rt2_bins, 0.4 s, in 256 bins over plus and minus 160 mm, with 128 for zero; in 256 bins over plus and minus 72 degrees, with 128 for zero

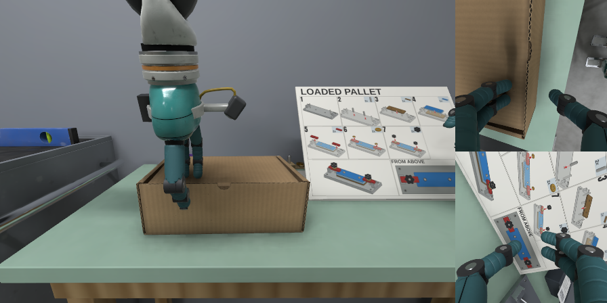R 529 -441 1025, 77 -5 -63, 59 -30 75, 26, tips 0 -22 145, 12 21 147, -12 21 147. L 449 62 958, 25 0 -97, -97 -3 -25, 50, tips 0 33 145, 12 -34 146, -12 -36 146. Base. Head 0 14. Camera 201 0 1072, 97 0 -25, 0 -100 0

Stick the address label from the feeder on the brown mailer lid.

0 132 67 119 110 126 142 202 128 128 128 128 128 128 128 128 128 145 136 172 128 131 128 173 128 125 129 128 131 128 128 132 128 128 128 128 128 128
